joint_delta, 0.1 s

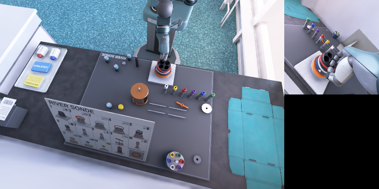R joints -18 -1 142 -3 0, 449 145 109, 8 3 -100, 95 31 9, 0, tips 17 35 107, 19 55 108, 7 44 64. Torso joints 484. Base. Camera 909 216 732, -33 -15 -93, -36 93 -2

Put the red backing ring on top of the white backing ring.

R500480492527500508t500496500i499508500m500499506 B500500500
